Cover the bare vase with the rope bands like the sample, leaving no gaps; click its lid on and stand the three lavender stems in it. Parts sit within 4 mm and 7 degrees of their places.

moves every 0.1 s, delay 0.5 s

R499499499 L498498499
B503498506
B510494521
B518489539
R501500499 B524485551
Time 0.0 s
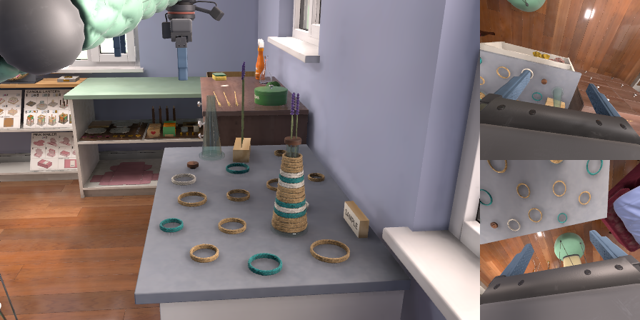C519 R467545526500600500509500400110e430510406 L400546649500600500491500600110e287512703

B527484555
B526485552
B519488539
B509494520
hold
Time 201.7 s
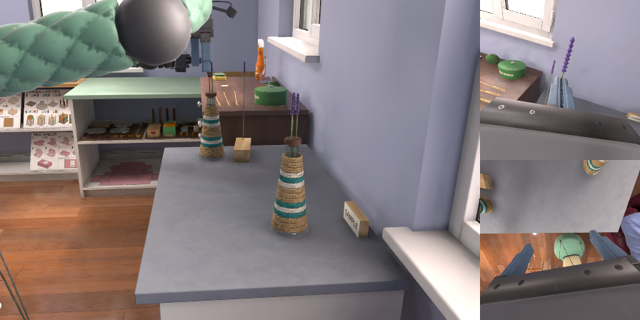C519 R475545558500600500530500405110e463510433 L475556671596509526526500403002e304540701

L499505498
hold
hold
hold
hold
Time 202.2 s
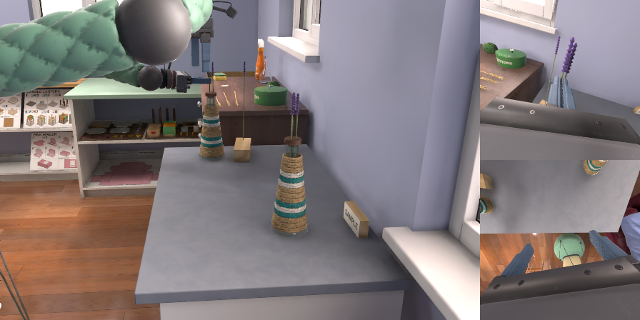C519 R475545558500600500530500405110e463510433 L475572671596508526526500403002e305545701

L491498496501500500509
L483497494
L482497491500497500500
L489497488500494500500
L501497483500489500500
L511496481500485500500
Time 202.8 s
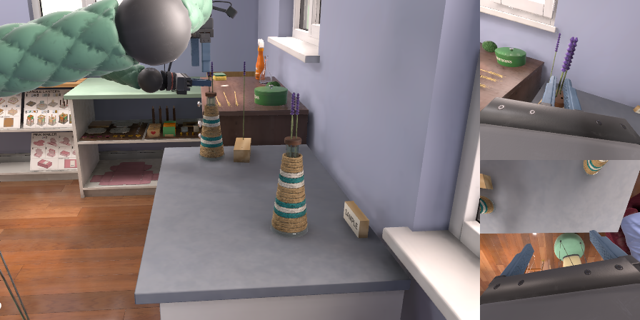C519 R475545558500600500530500405110e463510433 L475573671596509526526500403024e306546701

L519496481500481500500
L522497483500480500500e568504489
L524498487500479500500e570502486
L524498490500479500500
L524499497500479500500
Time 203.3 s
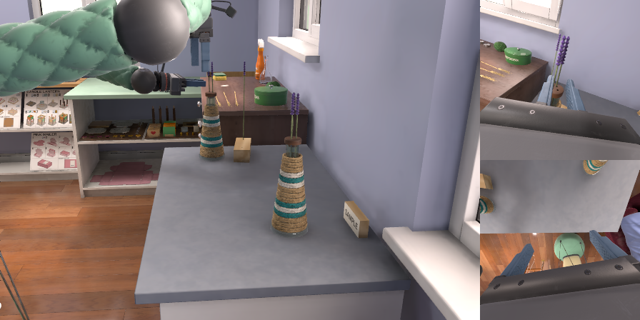C519 R474545557500600500530500405110e463510433 L470573666593508536536500407024e306546701

L525499503500479500500
L525501510500479500500
L525502517500479500500
L523501523500481500500
L523500526501482500500
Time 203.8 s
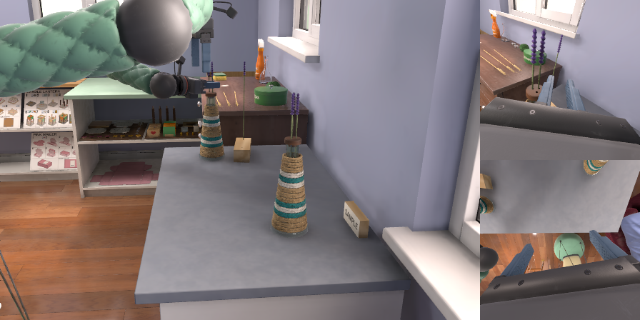C519 R475545558500600500530500405110e464510433 L482573659575509566566500425024e335547696

L518499525501484500500
L515499522500486500500e533504480
L512498518500489500500
L510498514500492500500
L506499510500494500500
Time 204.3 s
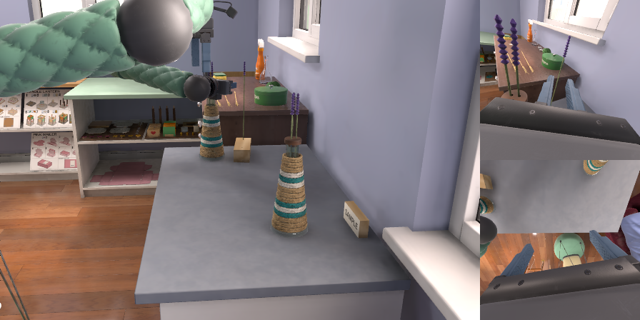C519 R475545558500600500530500405110e463510433 L495574668547509588588500452024e360551685

L503499507500496499500
L502498503
L501498500500499500500
hold
hold
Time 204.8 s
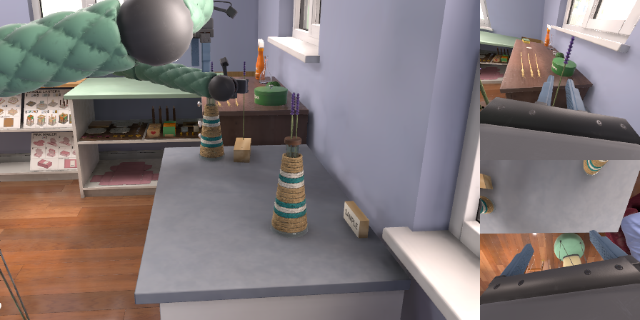C519 R475545557500600500530500405110e463510433 L503575678528509596596500472024e372551678

L499497499
hold
hold
hold
L501498503
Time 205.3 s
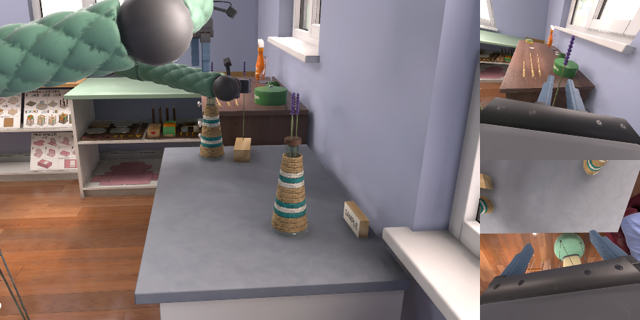C519 R475545557500600500530500405110e463510433 L504575679525509596597500475024e374552676

L504498509
L505498512
L504498512
L502498509
L501498506
L500498502
hold
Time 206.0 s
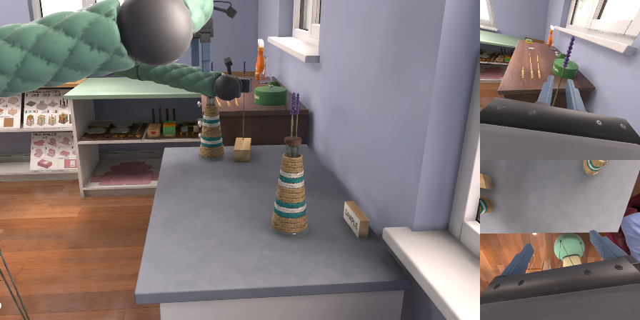C519 R475545558500600500530500405110e463510433 L505575682525509596597500475024e374552676

hold
L499497499500500500476
hold
hold
hold
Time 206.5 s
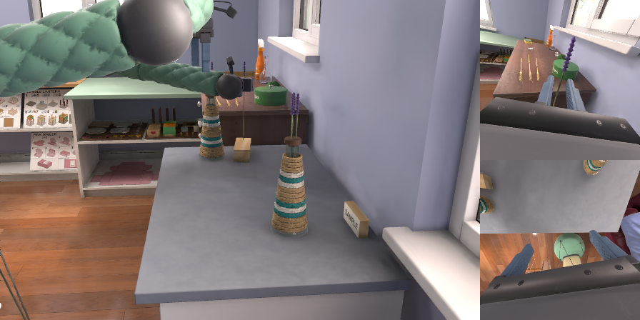C519 R475545558500600500530500405110e463510433 L506575686525509596597500475024e374552677

L499493498
L500485498
L500471498
L499458498e506484497
L498449498e504481498
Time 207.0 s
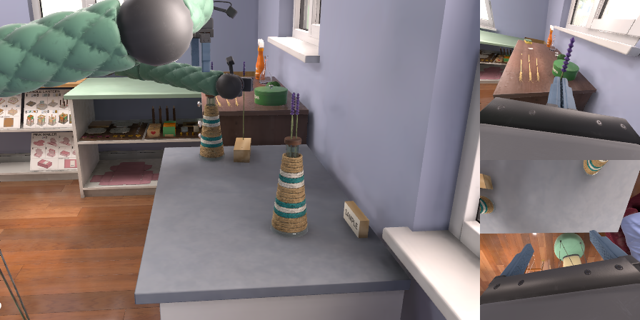C519 R475545558500600500530500405110e463510433 L506575686525509596597500475002e374552677

L496443496500501499500e503478499
L493443492500502500500
L489444488501503500500
L484448482501505500500
L478451476500506500500
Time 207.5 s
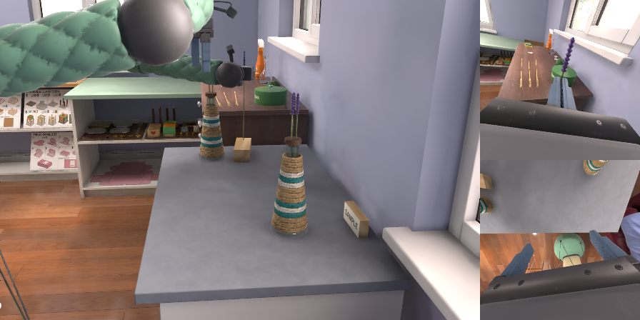C519 R475545558500600500530500405110e463510433 L506562686525509596597500475002e374547677

L475456472500507500500
L473458470500507500500e488485506
L473459471500508500500e487485506
L470458472500508500500e484485507
L469461480500508500500
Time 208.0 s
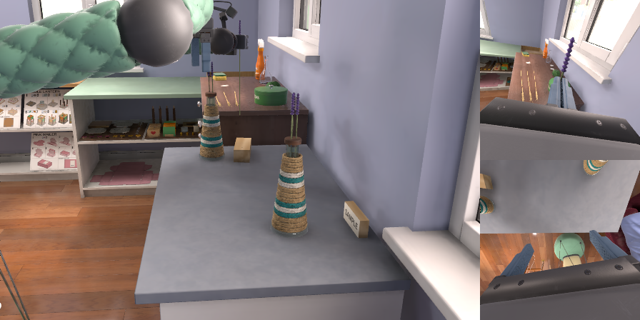C519 R475545558500600500530500405110e463510433 L501535680531509595595500469002e369535680

L467462489500509500500
L468472500500510500500
L471483508500509500500
L479496510500506499500
L489508506501503500500
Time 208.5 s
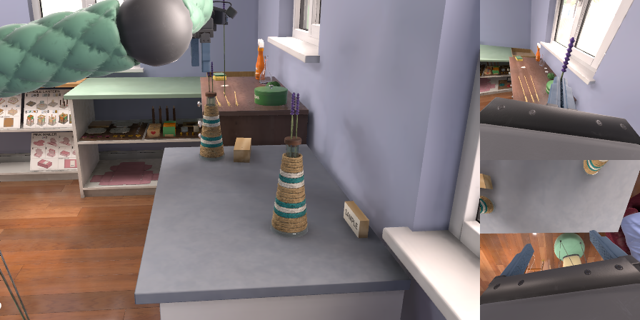C519 R475545557500600500530500405110e463510433 L487515667544509589590500456002e359526686

L496513500501502500500
L499511499
L499506498
L499502498
L499500498
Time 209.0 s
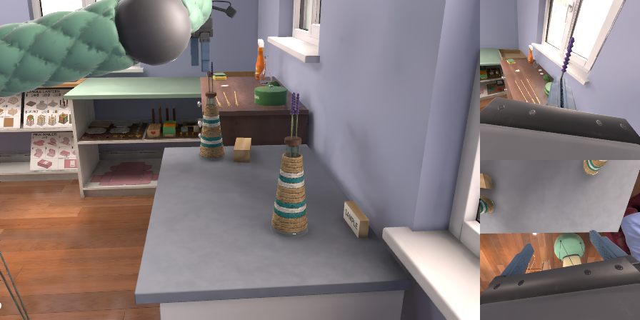C519 R474544558500600500530500405110e463510433 L473506669556509582583499444002e341525693

hold
hold
hold
L501500497
L503502495
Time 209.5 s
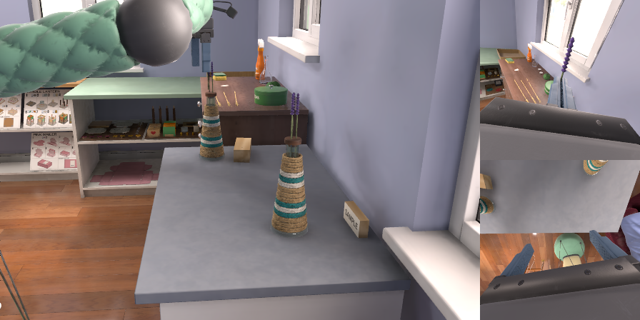C519 R475545558500600500530500405110e463510433 L473511669557508582582500443002e339527694

L503502495
L502501496
hold
hold
L499498498
hold
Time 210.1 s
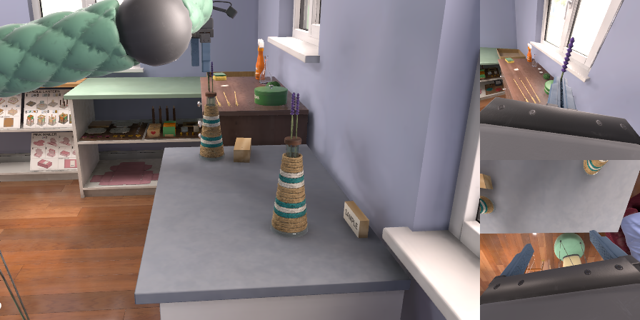C519 R475545558500600500530500405110e463510433 L473511669557508582582500443002e340528694

hold
L499500498
L499502498
L499503499
L499502499
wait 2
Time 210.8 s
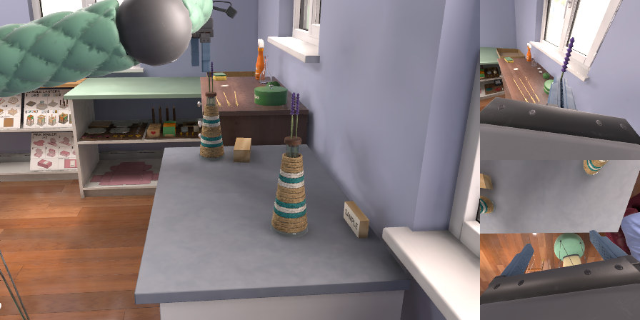C519 R475545558500600500530500405110e463510433 L475513668557508582582500443002e341528694

hold
L499508498e504503499
L499519498e504506499
L500530499
L500537499
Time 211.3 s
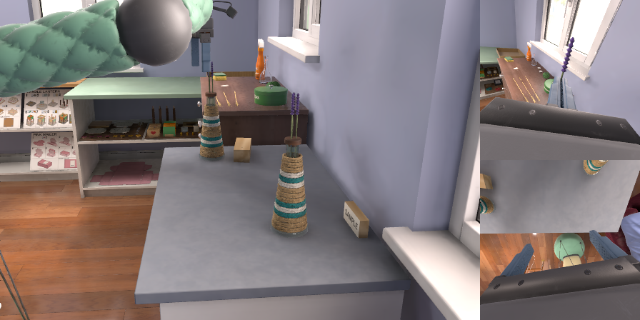C519 R475545558500600500530500405110e463510433 L474514668557508582582500443002e340529694

L500541499
L499541499
L499540499
L499542499e506516498
L500542499
